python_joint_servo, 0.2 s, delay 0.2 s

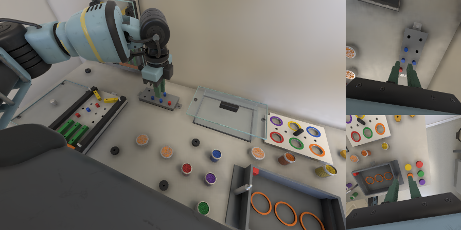R joints 131 79 -74 128 106 -107 51, 373 -367 182, 0 0 -100, 0 -100 0, 26. L joints 121 44 -86 101 -91 93 148, 531 221 69, 0 0 -100, 100 2 0, 20. Torso joints 316. Base. Camera 210 30 428, 55 24 -80, 40 -91 0
right.servo_j([2.289, 1.386, -1.298, 2.229, 1.849, -1.874, 0.889])
right.gripper.move(0.026)
left.servo_j([2.112, 0.768, -1.500, 1.764, -1.589, 1.625, 2.583])
left.gripper.move(0.020)
torso.move(0.316)
base.move(0.000, 0.000, 0.000)

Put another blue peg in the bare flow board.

left.servo_j([2.103, 0.771, -1.501, 1.769, -1.598, 1.615, 2.584])
